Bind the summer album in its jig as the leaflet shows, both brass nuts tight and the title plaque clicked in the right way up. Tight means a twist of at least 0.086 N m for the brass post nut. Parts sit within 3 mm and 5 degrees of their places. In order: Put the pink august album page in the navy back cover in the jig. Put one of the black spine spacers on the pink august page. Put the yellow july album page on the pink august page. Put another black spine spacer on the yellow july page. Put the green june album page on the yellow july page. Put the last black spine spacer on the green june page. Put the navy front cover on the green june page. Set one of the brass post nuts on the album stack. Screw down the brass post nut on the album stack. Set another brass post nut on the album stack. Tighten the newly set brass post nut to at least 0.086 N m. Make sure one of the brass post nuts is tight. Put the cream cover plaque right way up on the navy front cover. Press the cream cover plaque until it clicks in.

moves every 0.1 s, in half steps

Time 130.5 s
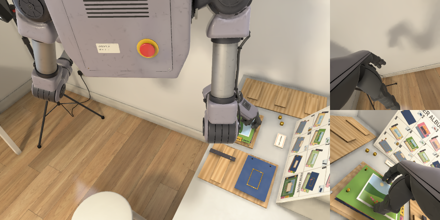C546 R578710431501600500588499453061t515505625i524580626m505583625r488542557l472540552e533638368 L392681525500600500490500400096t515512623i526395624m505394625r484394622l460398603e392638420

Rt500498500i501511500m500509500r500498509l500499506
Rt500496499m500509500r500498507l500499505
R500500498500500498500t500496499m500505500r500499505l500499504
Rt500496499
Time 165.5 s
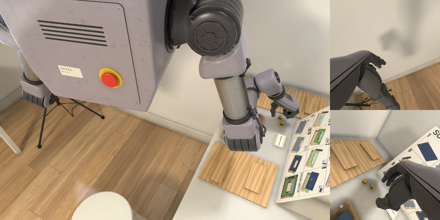C546 R615699430499600500600501495040t515519625i523574625m505574625r489540566l473538559e548640361 L408681517500600500471500404096t515512623i526395624m505394625r484394622l460398603e387638414

R541506502502482498500t500503500i500495500m500497500
R530506500500488498500t500503500
R514504498500494500500t500503499i500496499m500498499
R506502499t500501500i500499500m500499500
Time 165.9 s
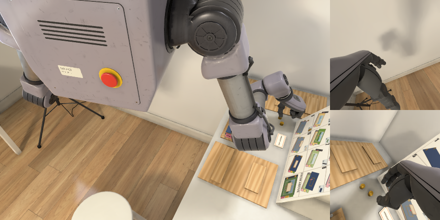C546 R620700431500600500600500502033t515523624i523571625m505571625r489540566l473538559e553638361 L408681517500600500471500404096t515512623i526395624m505394625r484394622l460398603e387638414

Rt500501500
R498500500
R498502502
R499516506
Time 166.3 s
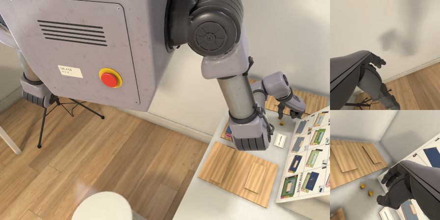C546 R620700431500600500600500502032t515523624i523571625m505570625r489540566l473538559e553638361 L408681517500600500471500404096t515512623i526395624m505394625r484394622l460398603e387638414

R499530510
R500546512
R502554514
R501550510
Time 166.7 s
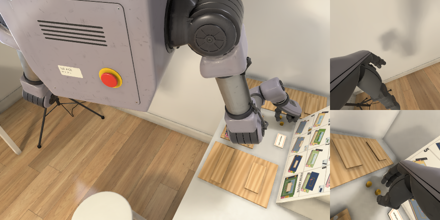C546 R620710433500600500600500502032t515524624i523571625m505570625r489540566l473538559e551639367 L408681517500600500471500404096t515512623i526395624m505394625r484394622l460398603e387638414

R501540504
R500526500
R498516500
R500508500
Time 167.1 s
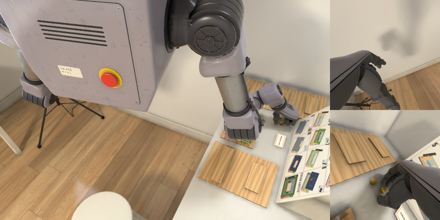C546 R620715434500600500600500502032t515524624i523571625m505570625r489540566l473538559e550639371 L408681517500600500471500404096t515512623i526395624m505394625r484394622l460398603e387638414

R500502500
hold
Rt500502500i500498500m500498500
Rt500505500i500495500m500495500
hold
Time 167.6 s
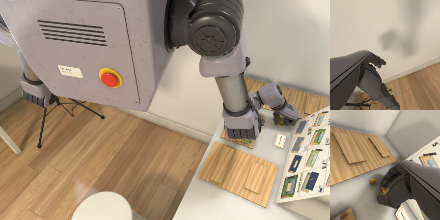C546 R620715434500600500600500502027t515526624i522567625m505567625r489540566l473538559e550639371 L408681517500600500471500404096t515512623i526395624m505394625r484394622l460398603e387638414

Rt500505500i499495500m500495500
Rt500505500i499495500m500495500
Ri499495500m500495500
Rt500505500i499494500m500495500
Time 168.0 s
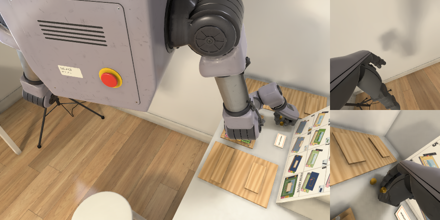C546 R620715434500600500600500502017t515530625i522562626m505562625r489540566l473538559e550639371 L408681517500600500471500404096t515512623i526395624m505394625r484394622l460398603e387638414

Rt500505500i499494500m500495500
Rt500505500i499494500m500495500
Rt500501500i499494500m500495500
Rt500505499i500498499m500499499
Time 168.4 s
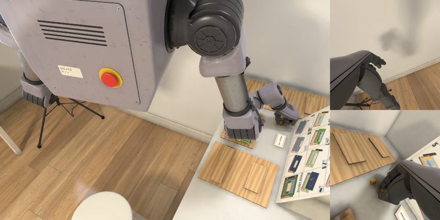C546 R620715434500600500600500502010t515532625i521556626m505557626r489540566l473538559e550639371 L408681517500600500471500404096t515512623i526395624m505394625r484394622l460398603e387638414

Rt501509497i500497498m500498498r500500499l500500499
Rt501515495i500496497m500496497r500500497l500500497
Ri500495498
Ri499493498m500494498r500500497
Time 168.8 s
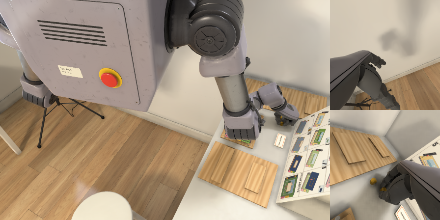C546 R620715434500600500600500502008t515535624i521557625m505558625r489540563l473538557e550639371 L408681517500600500471500404096t515512623i526395624m505394625r484394622l460398603e387638414

Rt501511497r500500497l500500498
Rm500493497l500500498
Rr500500497l500500498
Rm500494497r500501497l500501498
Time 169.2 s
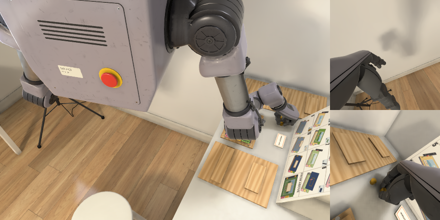C546 R620715434500600500600500502008t515534624i521557626m505558625r489540560l473538554e550639371 L408681517500600500471500404096t515512623i526395624m505394625r484394622l460398603e387638414

hold
R500496500r500501497l500501498
R500492500
R500486500
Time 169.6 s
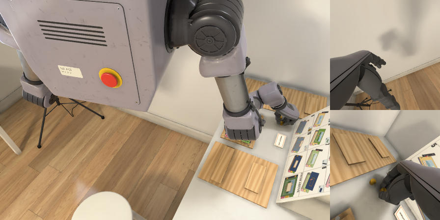C546 R620715434500600500600500502008t515534625i521557626m505558625r488542557l473539552e550639370 L408681517500600500471500404096t515512623i526395624m505394625r484394622l460398603e387638414

R500480500r500501499l500501498
R500474500
R500466500
R500450500
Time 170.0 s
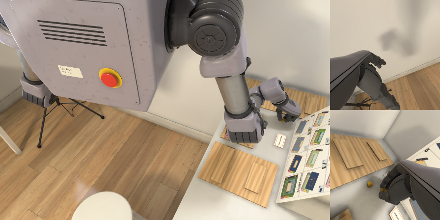C546 R620708434500600500600500502008t515534625i521557626m505558625r488543556l472540551e550639368 L408681517500600500471500404096t515512623i526395624m505394625r484394622l460398603e387638414

R500440500500498500500
R498458500500488500500
R494482503500476500500
R488494504498462500500
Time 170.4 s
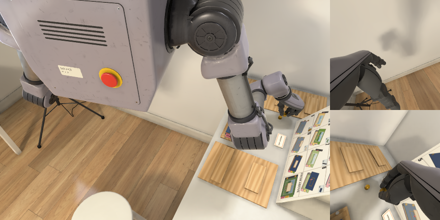C546 R619700434500600500599500515008t515534625i521557626m505558625r488543556l472540551e552638362 L408681517500600500471500404096t515512623i526395624m505394625r484394622l460398603e387638414

R485492506500450500500
R481492509500440500500
R479492507500434500500
R479492509500432502500
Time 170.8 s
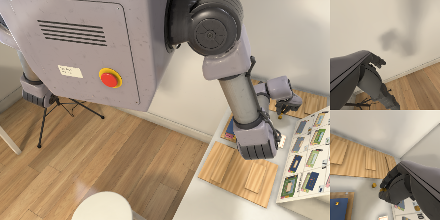C546 R615698436500600499583500556008t515534625i521557626m505558625r488543556l472540551e554636353 L408681517500600500471500404096t515512623i526395624m505394625r484394622l460398603e387638414

R481490509502432502500
R481492509502434500500
R479494507500434500500
R479496509500432502500
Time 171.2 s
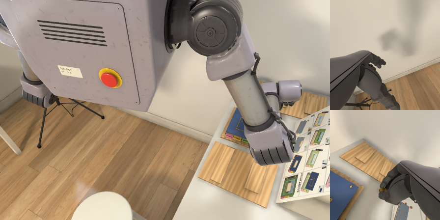C546 R610697438501600500545500589008t515534625i521557626m505558625r488543556l472540551e561632346 L408681517500600500471500404096t515512623i526395624m505394625r484394622l460398603e387638414

R481496509500432502500
R481496509500434502500
R479496509500432502500
R479498509500432502500
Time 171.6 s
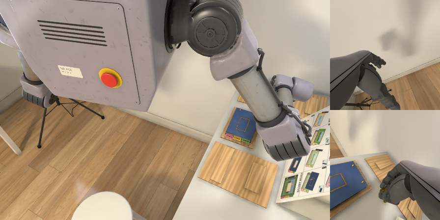C546 R606696439501600500498500600008t515534625i521557626m505558625r488543556l472540551e569627347 L408681517500600500471500404096t515512623i526395624m505394625r484394622l460398603e387638414

R479500509500432502500
R479500509500432502500
R479502509500432502500
R479502509498432502500
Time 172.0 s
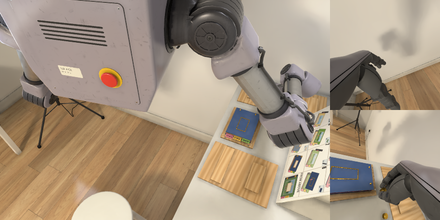C546 R602697441501600500450500587008t515534625i521557626m505558625r488543556l472540551e573626355 L408681517500600500471500404096t515512623i526395624m505394625r484394622l460398603e387638414

R479502509498432502500
R479504509500432502500
R479506509500432500500
R477506509498432500500
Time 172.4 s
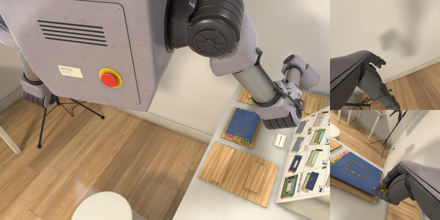C546 R598698443500600501418500557008t515534625i521557626m505558625r488543556l472540551e572627370 L408681517500600500471500404096t515512623i526395624m505394625r484394622l460398603e387638414

R477506509498434500500
R481506509498442500500
R485506506498452500500
R489504506498466500500
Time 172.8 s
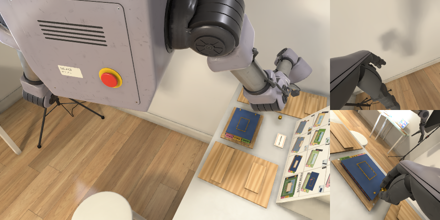C546 R593699444500600501401499515008t515534625i521557626m505558625r488543556l472540551e569627386 L408681517500600500471500404096t515512623i526395624m505394625r484394622l460398603e387638414

R492504503498478500500
R496502501498488498500
hold
hold
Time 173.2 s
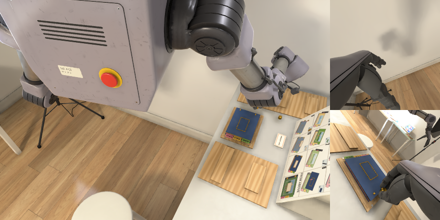C546 R593699445500600500400500507008t515534625i521557626m505558625r488543556l472540551e567626390 L408681517500600500471500404096t515512623i526395624m505394625r484394622l460398603e387638414

hold
R500506498
R499512496
R499518494
R499522492
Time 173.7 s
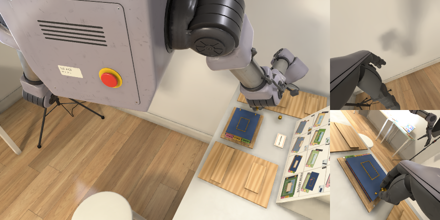C546 R593702444500600500400500507008t515534625i521557626m505558625r488543556l472540551e567626391 L408681517500600500471500404096t515512623i526395624m505394625r484394622l460398603e387638414

R499522492
R499520494
R502514498
R502508500
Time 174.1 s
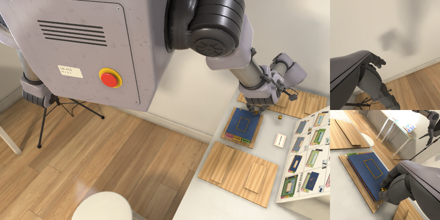C546 R593706443500600500400500507008t515534625i521557626m505558625r488543556l472540551e566626393 L408681517500600500471500404096t515512623i526395624m505394625r484394622l460398603e387638414

R500506500
R500504500
R500504500500510500500
R500502500500522500500
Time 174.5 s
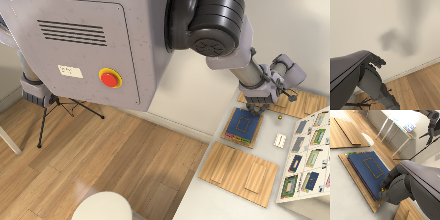C546 R593707443500600500400500508008t515534625i521557626m505558625r488543556l472540551e566626393 L408681517500600500471500404096t515512623i526395624m505394625r484394622l460398603e387638414

R500502498500532502500
R500504500502536502500
R498502500502536500500
R498502500500536500500
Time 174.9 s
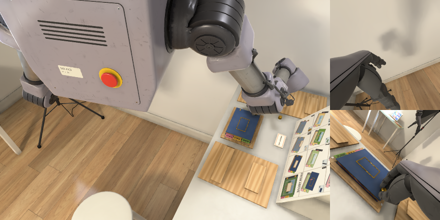C546 R593707443500600500406500534008t515534625i521556625m505558625r488543556l472540551e567628383 L408681517500600500471500404096t515512623i526395624m505394625r484394622l460398603e387638414

R498502500500530500500
R498502502500522500500
R498500500500512500500
R500500500
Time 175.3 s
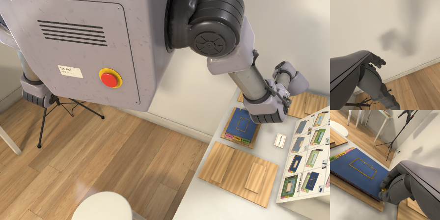C546 R592708443500600500413500550008t515534625i521556625m505557625r488543556l472540551e567630377 L408681517500600500471500404096t515512623i526395624m505394625r484394622l460398603e387638414

hold
hold
hold
R498500502502522500500t503517494i499493497m500493497
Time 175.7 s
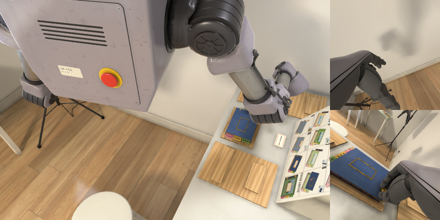C546 R592708443500600500414500551008t515534625i521556625m505557625r488543556l472540551e567630377 L408681517500600500471500404096t515512623i526395624m505394625r484394622l460398603e387638414

R498500502500548500500t503518494i499492497
R498502500500578500500
R498502502500598500500
R498500502502606500500
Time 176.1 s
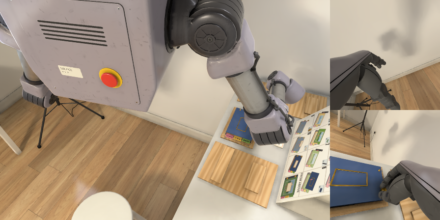C546 R592708443500600499458501591007t515535624i521556625m505557625r488543556l472540551e564632361 L408681517500600500471500404096t515512623i526395624m505394625r484394622l460398603e387638414

R498500502502608500500
R500500502502610498500
R501500504500606498500
R501500504500606498500
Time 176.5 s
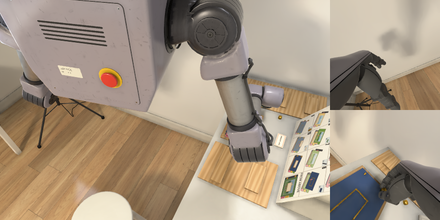C546 R592708444499600500535501594007t515535624i521556625m505558625r488543556l472540551e550638352 L408681517500600500471500404096t515512623i526395624m505394625r484394622l460398603e387638414

R501500504500604498500
R500500502500608498500
R503500504499610496500
R505500503497608496500
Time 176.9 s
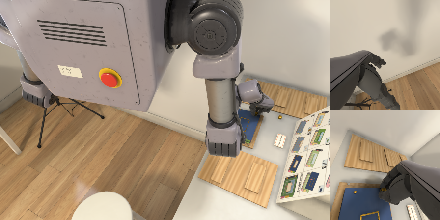C546 R593708444499600501591501542007t515535624i521556625m505558625r488543556l472540551e535643360 L408681517500600500471500404096t515512623i526395624m505394625r484394622l460398603e387638414

R502500502498612498500
R504500499498612498500
R504500499498612498500
R502500500496610501500
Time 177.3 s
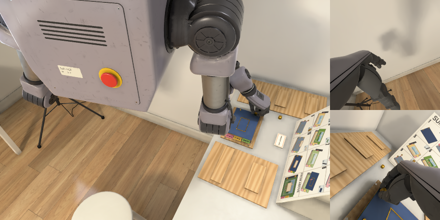C546 R593708444500600502596501472007t515535624i521556625m505557625r488543556l472540551e531642379 L408681517500600500471500404096t515512623i526395624m505394625r484394622l460398603e387638414

R502498500496610501500
R502498498496612501500
R500498498496608501500
R500498498496594503500
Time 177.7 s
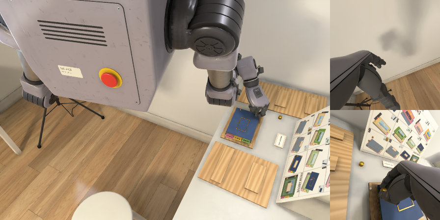C546 R594708444501600501538501408007t515535624i521556625m505558625r488543556l472540551e539634401 L408681517500600500471500404096t515512623i526395624m505394625r484394622l460398603e387638414

R500498498498568502500t501515495i499493497m500493497
R498498498498540502500t501506498i500497499m500497499
R496498501t500499500i500500499m500501500
Ri500501500
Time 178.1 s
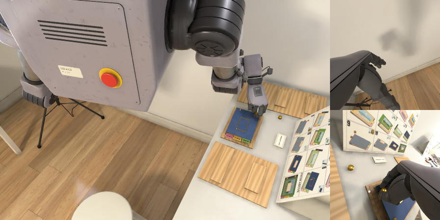C546 R594708443500600501515501401010t515533625i521557625m505559626r488543556l472540551e544628409 L408681517500600500471500404096t515512623i526395624m505394625r484394622l460398603e387638414

Rt500499500
R498500502500494500500i500501500m500501500
R498500502500488500500t500498500i500502500m500502500
R498500500500484500500t500495500i501506500m500506500r500499502l500499502
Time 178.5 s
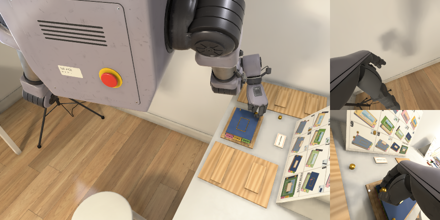C546 R593708444500600500520500402014t515532625i522560626m505561626r488543556l472540551e544629408 L408681517500600500471500404096t515512623i526395624m505394625r484394622l460398603e387638414

R498500500500484500500t500496500i501507500r500499505l500499504
R498500500500482500500t500498500m500503500r500497506l500499504
R500500500500480500500i500501500r500498506l500499505
R500500500500454500500r500499505l500499505
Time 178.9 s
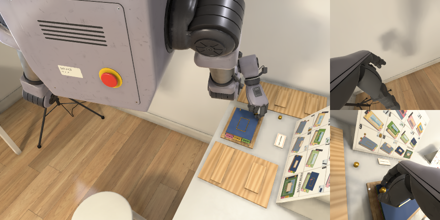C546 R593708444500600500535501406021t515529625i522565626m505565626r489540563l473538556e541631405 L408681517500600500471500404096t515512623i526395624m505394625r484394622l460398603e387638414

R498500500500420500500r500500504
R495502497500402500500m500499500
R498502498500396498500l500500501
R500500500502394498500
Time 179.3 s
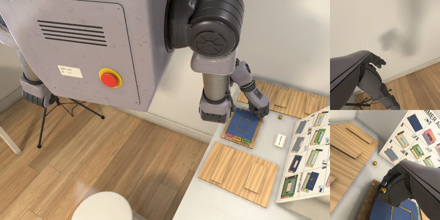C546 R593708444499600500583500444020t515529625i522564625m505564626r489540566l473538559e533640389 L408681517500600500471500404096t515512623i526395624m505394625r484394622l460398603e387638414

R498500498502394500500
R499500496502396500500
R500500498502396500500
R500500500502394500500
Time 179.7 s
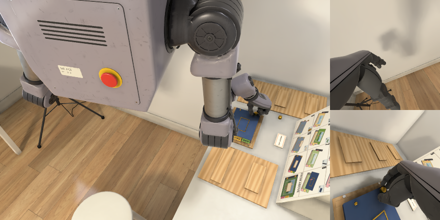C546 R592708444499600499596501527020t515529625i522564625m505564626r489540566l473538559e531643368 L408681517500600500471500404096t515512623i526395624m505394625r484394622l460398603e387638414

R500500498502394500500
R502498498502396500500
R502498498502398502500
R502498500502396502500
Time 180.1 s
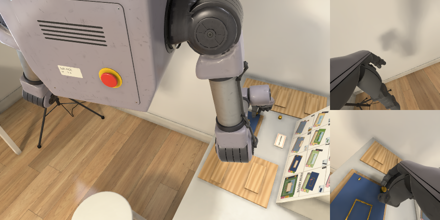C546 R592708443500600499552501586020t515529625i522564625m505564626r489540566l473538559e541641354 L408681517500600500471500404096t515512623i526395624m505394625r484394622l460398603e387638414

R502498500502396502500
R502498500502394502500
R504498499502394502500
R504498501502396502500
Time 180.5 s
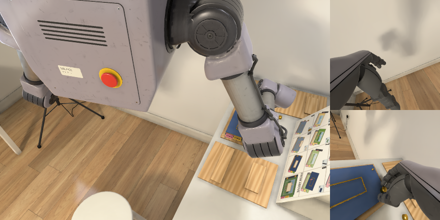C546 R593708443501600500477501597020t515529625i522564625m505564626r489540566l473538559e558635353 L408681517500600500471500404096t515512623i526395624m505394625r484394622l460398603e387638414

R502496502501396504500
R502496502501394504500
R502496502500396502500
R502498502498398502500
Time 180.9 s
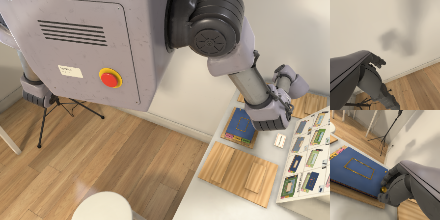C546 R593708443501600501421501562020t515529625i522564625m505564626r489540566l473538559e567630372 L408681517500600500471500404096t515512623i526395624m505394625r484394622l460398603e387638414

R500498502498398502500t500502500i500498500m500498500
R499496504498412502500i500499500m500499500
R498496502498432502500t501507498i500496499m500496498r500500499
R498498500498460500500t500503500i500498500m500498500r500500501
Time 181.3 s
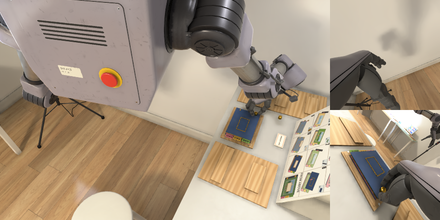C546 R593708443500600501400500500014t515533624i522562625m505561625r489540565l473538559e566624397 L408681517500600500471500404096t515512623i526395624m505394625r484394622l460398603e387638414

Rt500505499i500497499m500497499r500501500
R500500498498498500500t501510497i500495498m500496498r500501498l500500498
Rt501515495i499493498m500493497r500500497
Rt501512496i500495499m500495498r500500497l500500497
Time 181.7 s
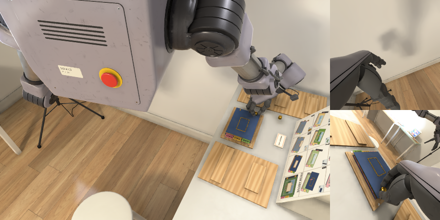C546 R593708443500600500400500497009t515536623i522559624m505559624r489541564l473538558e566623400 L408681517500600500471500404096t515512623i526395624m505394625r484394622l460398603e387638414

Rr500500497
Rt501512496i500494498m500494498r500500497l500500498
Rr500500497l500500498
Rt502513496r500500497l500500498
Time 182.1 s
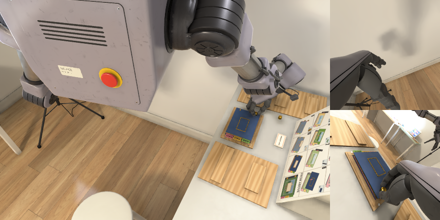C546 R593708443500600500400500497008t515536623i521559624m505559624r489540560l473538555e566623400 L408681517500600500471500404096t515512623i526395624m505394625r484394622l460398603e387638414

Rt502514495l500501498
Ri499494498m500494497r500501497l500501498
R498500500500518500500l500501498
R498500500500540500500
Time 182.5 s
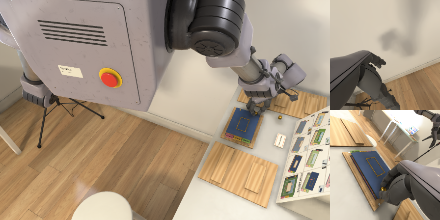C546 R593708443500600500400500506008t515536623i521559624m505558624r488541557l473539552e566624398 L408681517500600500471500404096t515512623i526395624m505394625r484394622l460398603e387638414

R498500498500566500500t501514495i499493498m500494498r500501499l500501498
R498500500500588500500
R498500500500602500500
R498500500502604500500
